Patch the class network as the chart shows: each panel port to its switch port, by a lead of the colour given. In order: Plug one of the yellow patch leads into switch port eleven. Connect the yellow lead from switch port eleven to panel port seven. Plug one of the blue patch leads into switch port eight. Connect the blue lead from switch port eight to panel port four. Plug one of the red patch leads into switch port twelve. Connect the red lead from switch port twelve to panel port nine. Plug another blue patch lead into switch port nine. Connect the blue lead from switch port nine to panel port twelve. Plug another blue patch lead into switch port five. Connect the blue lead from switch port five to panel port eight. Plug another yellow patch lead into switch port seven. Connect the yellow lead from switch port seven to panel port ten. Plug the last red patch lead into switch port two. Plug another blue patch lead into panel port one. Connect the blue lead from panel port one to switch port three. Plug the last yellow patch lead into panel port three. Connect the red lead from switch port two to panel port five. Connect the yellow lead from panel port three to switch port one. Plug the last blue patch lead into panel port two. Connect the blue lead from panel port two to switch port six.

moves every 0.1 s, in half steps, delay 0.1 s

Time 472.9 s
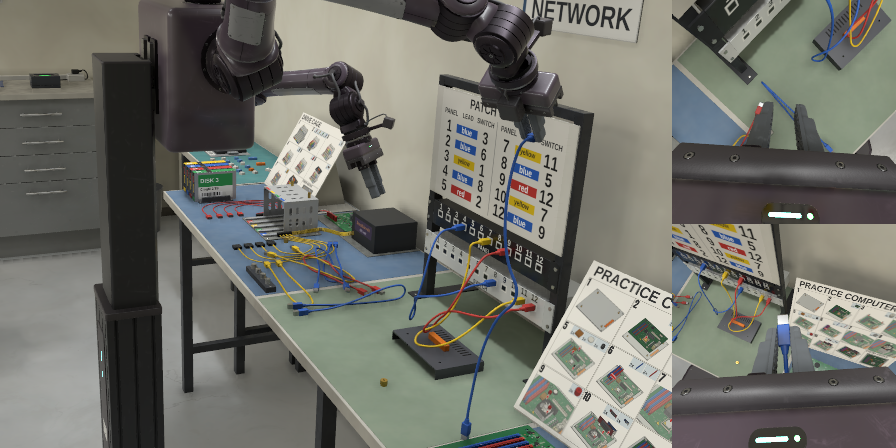C518 R581559563541574553579500439013e471497544 L531629707538591482456500410023e448575767

hold
R511494515500502500500
R527488530500504500500
R539486541497506500500
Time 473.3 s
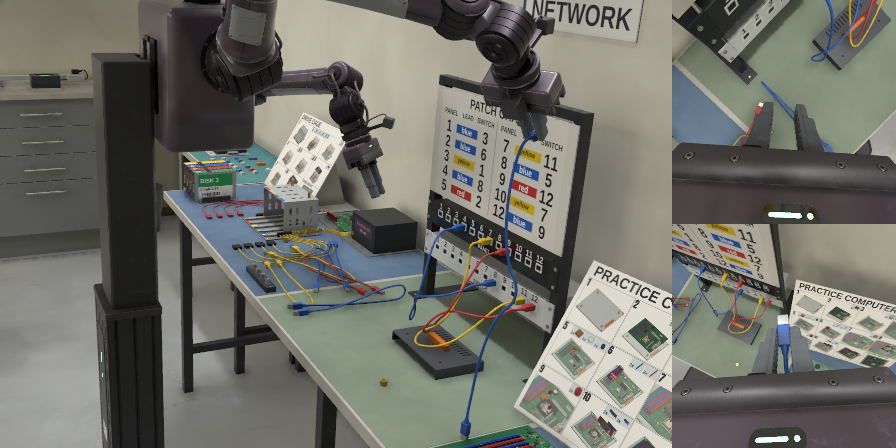C518 R584558566542574553578501438013e473497544 L531629707538591482456500410023e448575767

R542484546499508499500
R540484548500508500500
R535488545500508500500
R515504546501510499500
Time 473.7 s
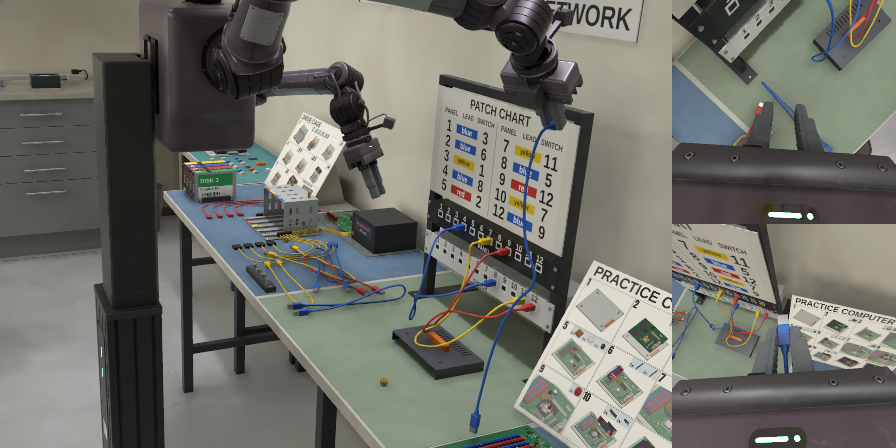C518 R594555576544575550574500433013e481497546 L532629707538591481456500410023e448575767

R492522550501512499500e499502499
R467538554500514497500
R450552557499516499500 L496498502
R445558558500516500500
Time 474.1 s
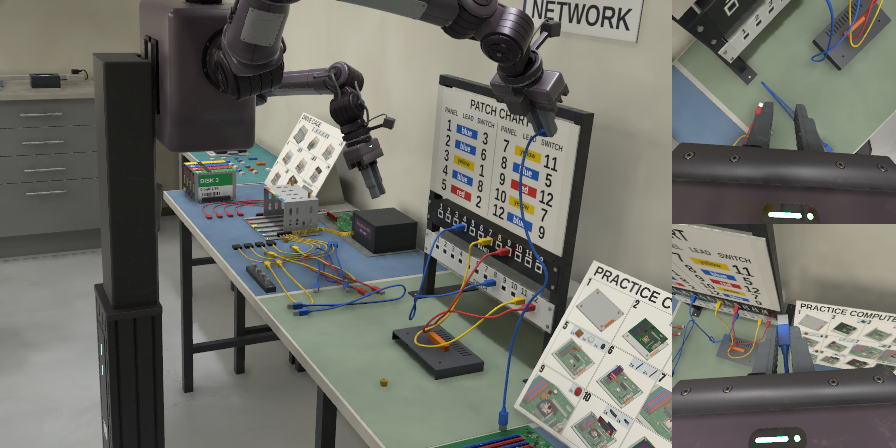C518 R589564587550574545566500425013e477498544 L531629707538591482456500410023e448575767

R446560556500516500500
R449562556500516500500e496504496
R447562558499516501500
R446560556499516501500
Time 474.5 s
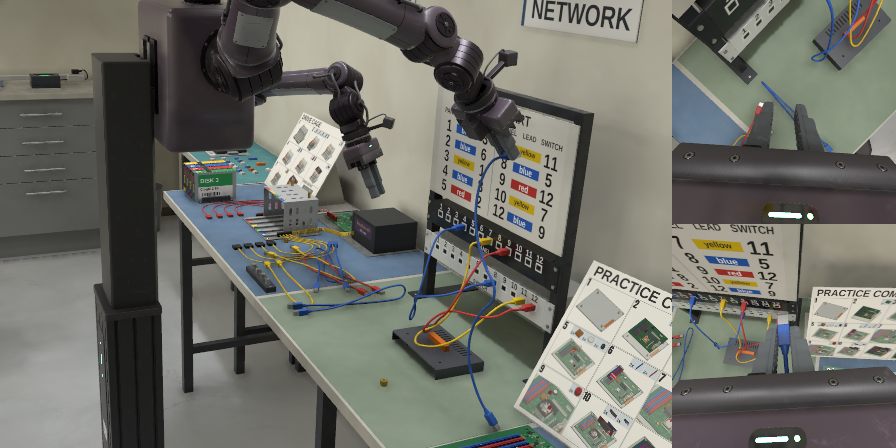C518 R578578600555574538556500417013e474499543 L531629707538591481456500410023e448575767

R449560556500516500500
R457562553500514500500
R468566550500512500500
R489574542500508500500e570556491
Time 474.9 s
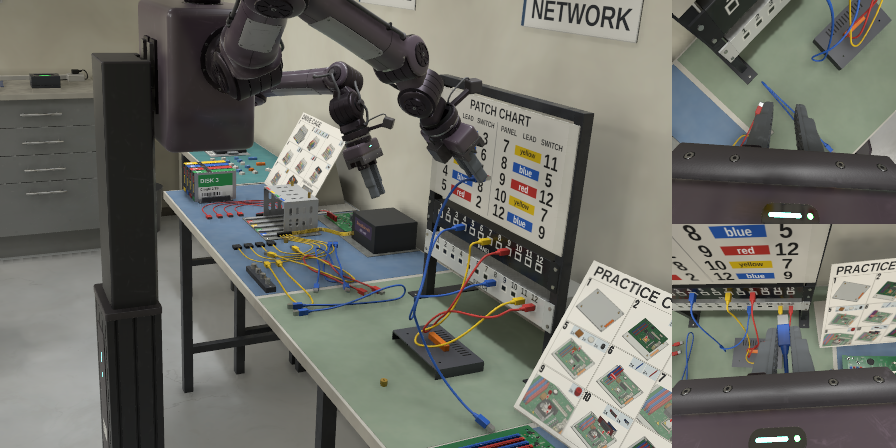C518 R569593612559574531547500412013e482505541 L531629707538591481456500410023e448575767

R507578536500504500500e575578490
R518580533
R521580533500502500500
R518576527
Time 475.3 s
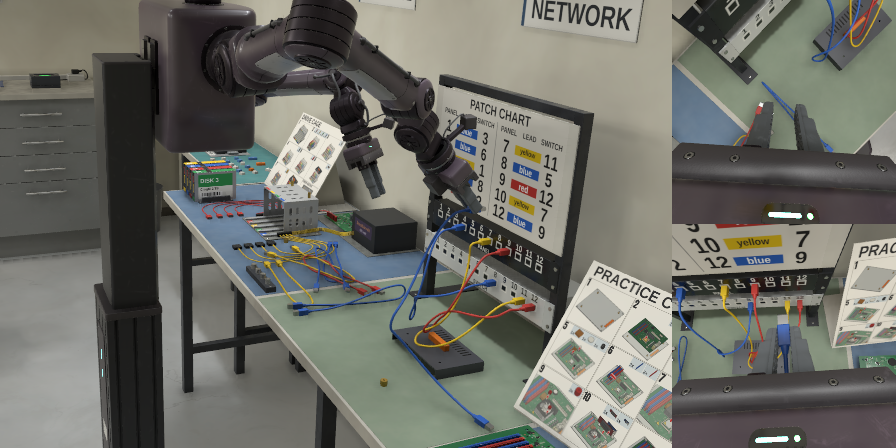C518 R573611620560575530545500411013e496528538 L532629707538591481456500410023e448575767

R515574525501504499500e506676497
R515574528e495670514
R517578535e497646530
R519582536500502500500
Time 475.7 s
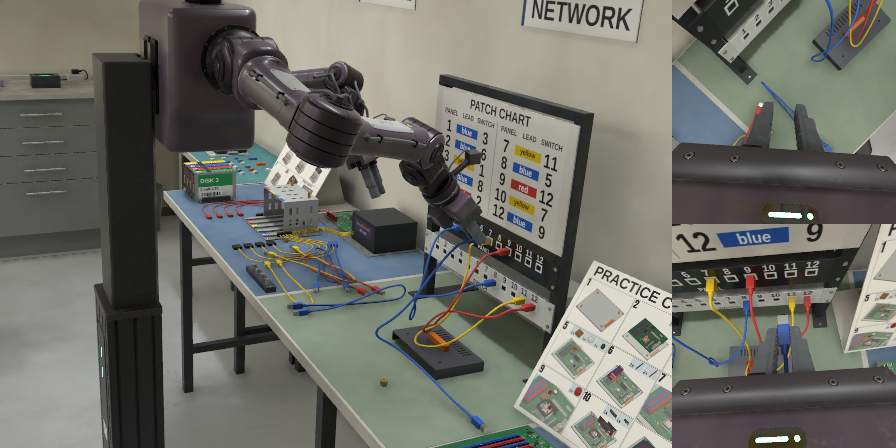C518 R578629626560574529543500410013e497562540 L531629707538591482456500410023e448575767

R521580536
R521580536500502500500
R520578534
R517568535
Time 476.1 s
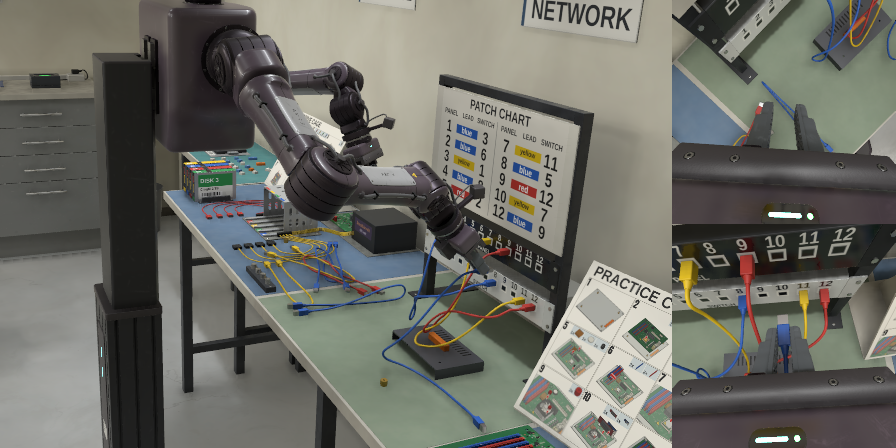C518 R583648633560575528542501409013e497581550 L532629707538591481456500410023e448575767

R513556536500502497500
R509540538
R507528539
R513516533
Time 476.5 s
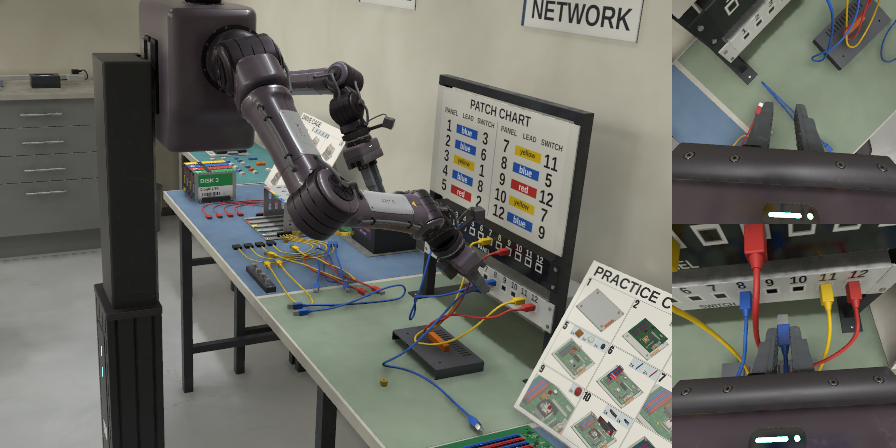C518 R586658642561574527541500409013e498590559 L531629707538591482456500410023e448575767

R519508523
R518502513
R512498508
R504498504
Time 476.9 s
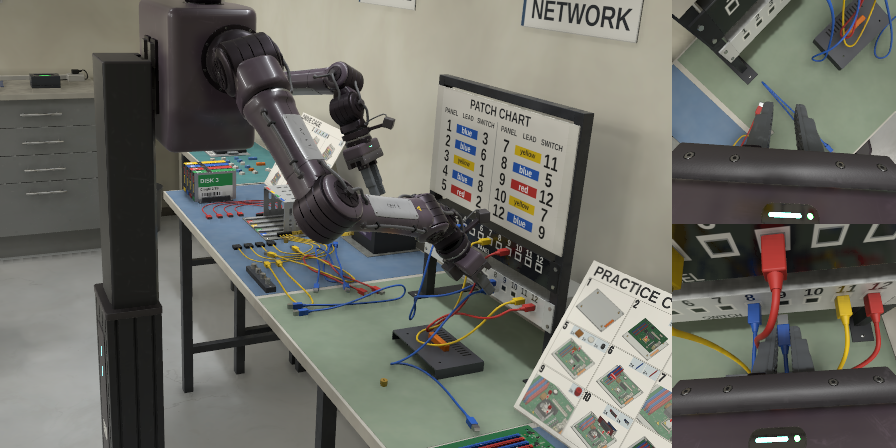C518 R590659645561574528541500409013e500593564 L532629707538591481456500410023e448575767

hold
hold
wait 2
R500496500
R501496499
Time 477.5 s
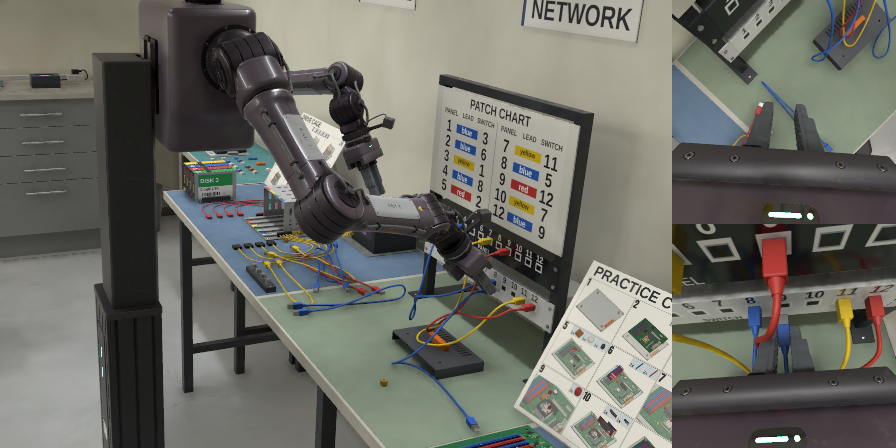C518 R590660645561574528541500409013e500593564 L531629707538591481456500410023e448575767

hold
hold
hold
R500498503
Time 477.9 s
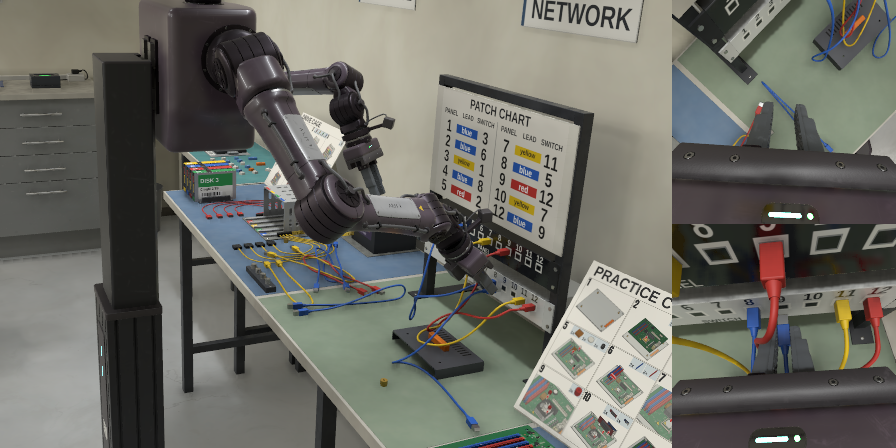C518 R590659645561574528541500409013e500593564 L531629707538591481456500410023e448575767

R504498504501500499500
R509498505
R510498507
R510498507
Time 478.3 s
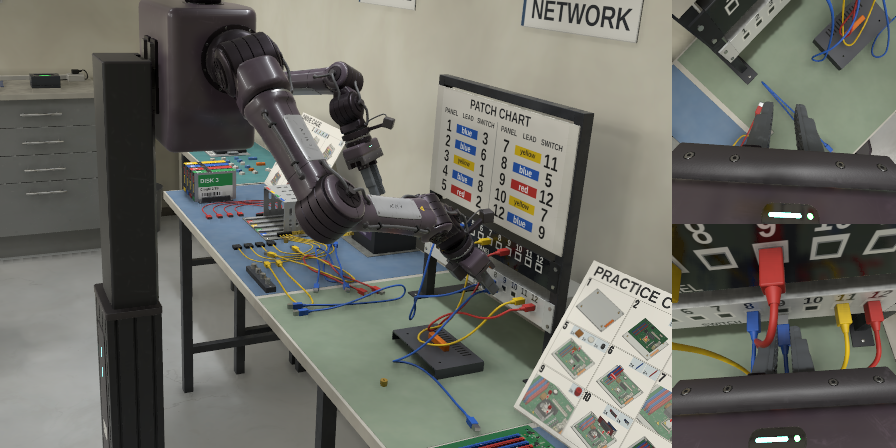C518 R592659646561574528541500409013e501593566 L531629707538591481456500410023e448575767

R510498507
R510498507
R512498505
R509498505
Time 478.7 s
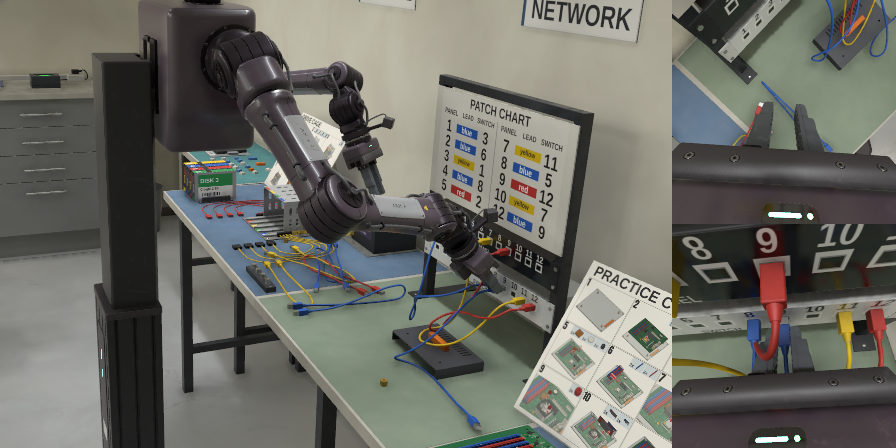C518 R594659647561574528541500409013e502594568 L531629707538591482456500410023e448575766

hold
hold
hold
hold
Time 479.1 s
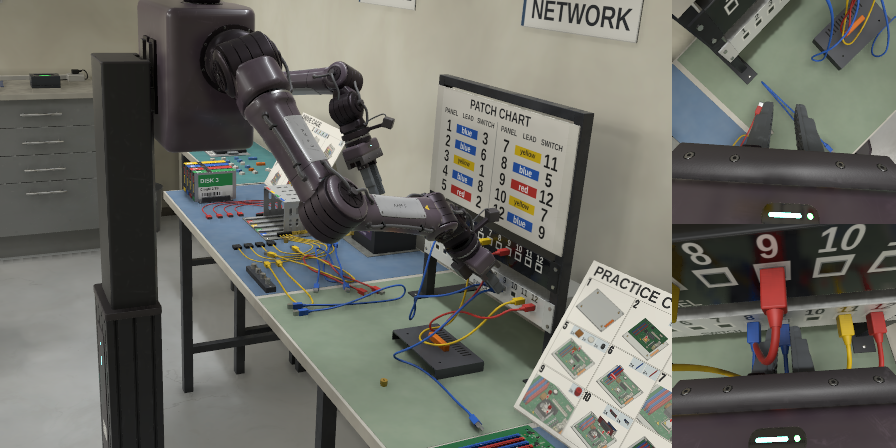C518 R594659647561574528541500409013e502594568 L531629707538591481456500410023e448575766

hold
R513496506501500496500
R520494510
R526492513503500494500
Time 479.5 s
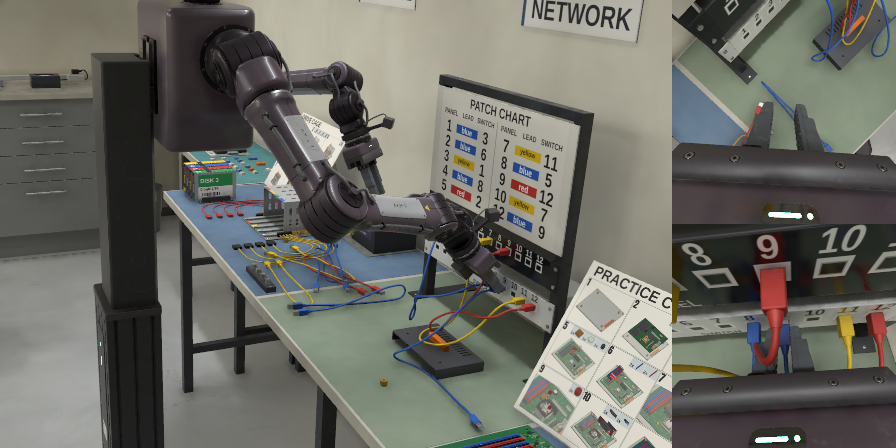C518 R595659647561574528541500409013e503594569 L531629707538591482456500410023e448575766

R529490513
hold
hold
R517492508e506496500
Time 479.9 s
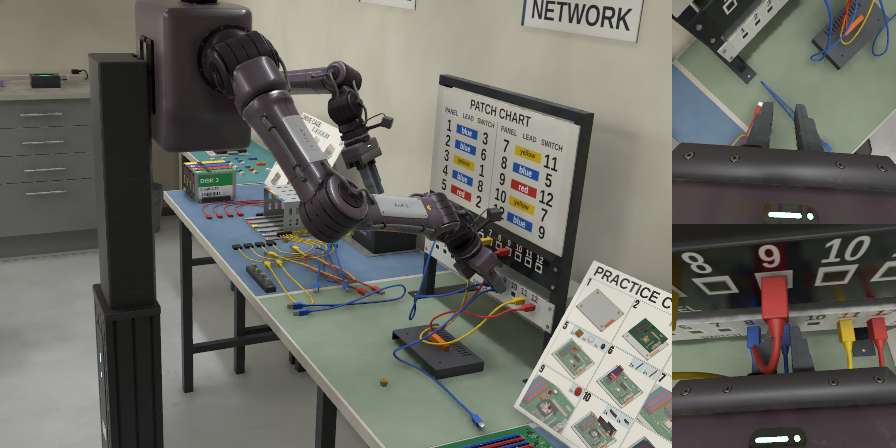C518 R596659647561574528542500409013e503594570 L531628707538591482456500410023e449575766

R507494504503502497500
R501496501
R496498499501500499500
R494498500
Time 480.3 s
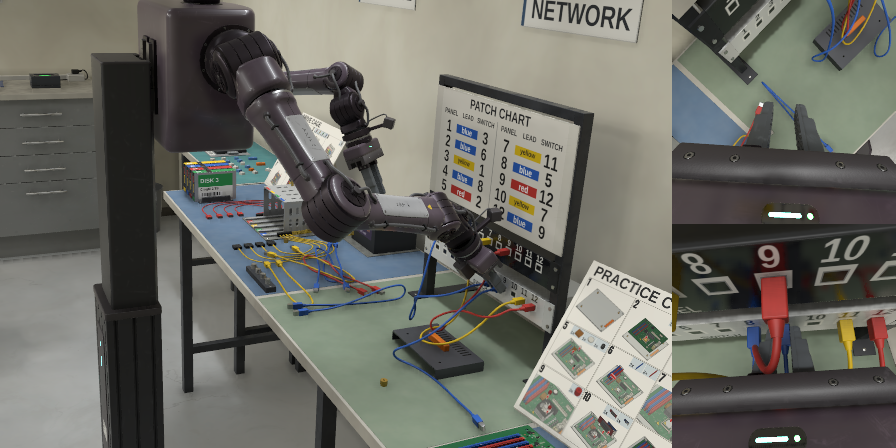C518 R596659647561574528541500409013e503594568 L532629707538591481456500410023e448575767

hold
hold
R496498502500500500510
hold
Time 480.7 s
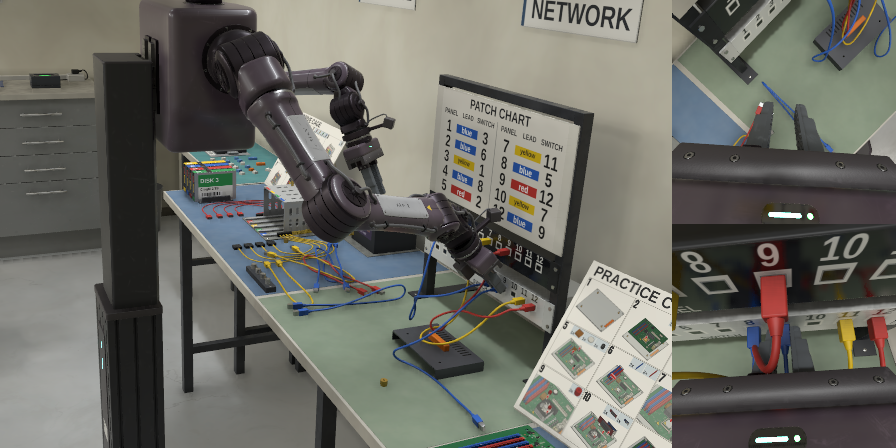C518 R596659647562574528541500409013e503594568 L532629707538591481456500410023e448575767

hold
hold
hold
hold
hold
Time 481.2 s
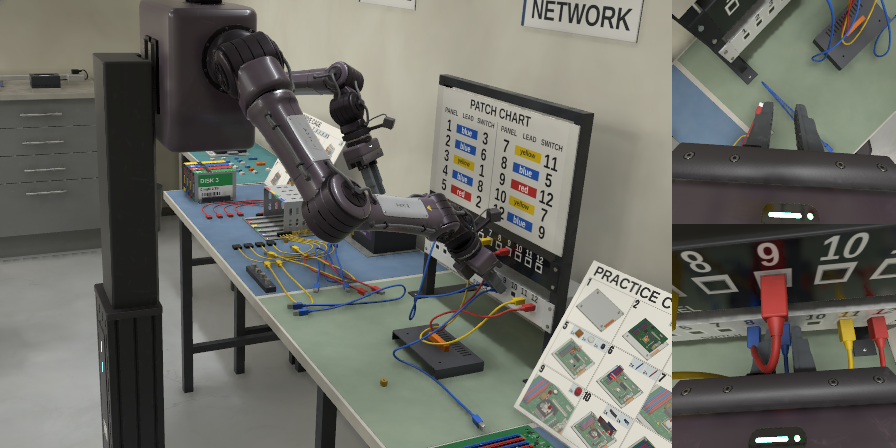C518 R595659647562574528541500409023e503594568 L531629707538591481456500410023e448575767

hold
R490492496
R476482491
R460472482
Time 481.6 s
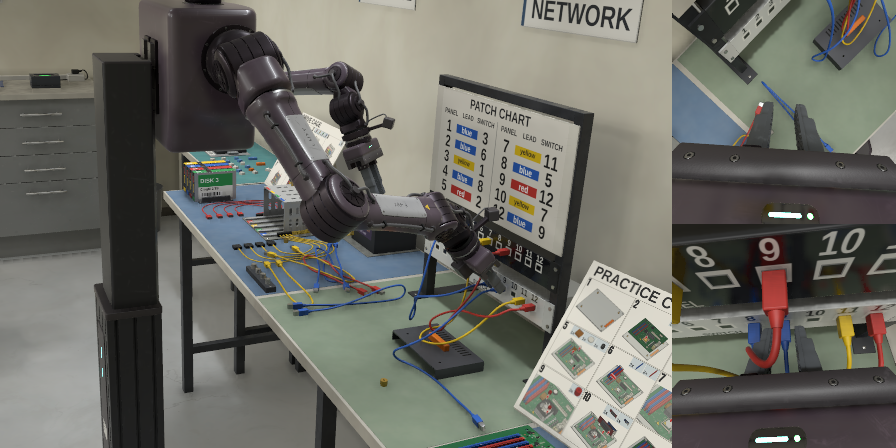C518 R593658646561574528541500409023e502593565 L532629707538591481456500410023e448575767

R444464476
R429462468
R419462464e475454439
R416464464e477444439
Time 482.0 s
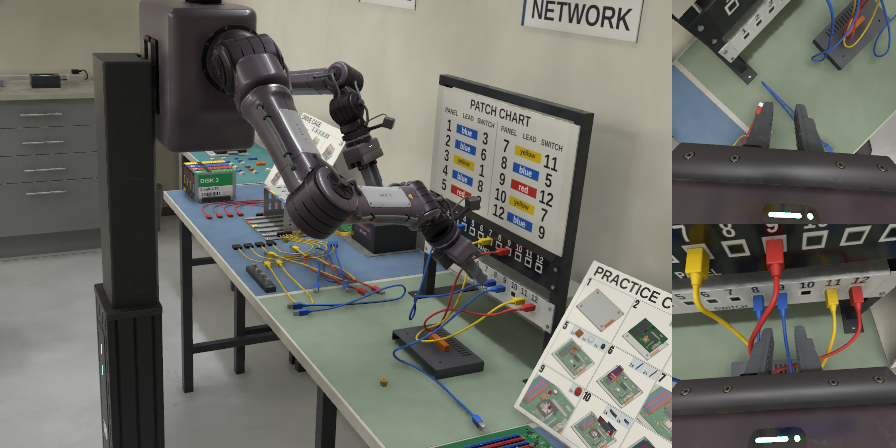C518 R578650639562574528541500409023e496585552 L531629707538591481456500410023e448575767

R419466461500504500500e479438443
R432472459500510500500
R453480457499520501500
R468488452499528501500
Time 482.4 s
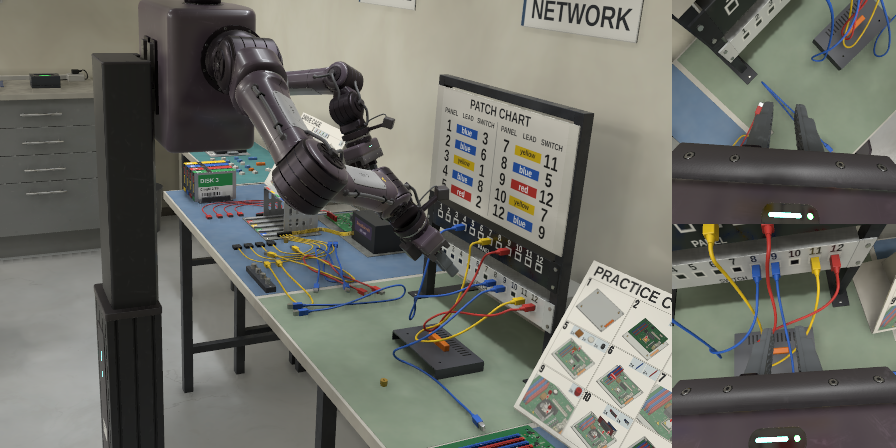C518 R564644630563574523533500406023e492572542 L531629707538591481456500410023e448575767

R479492451499534501500
R484494450500536503500
R484494450500538503500
R484494450499538501500
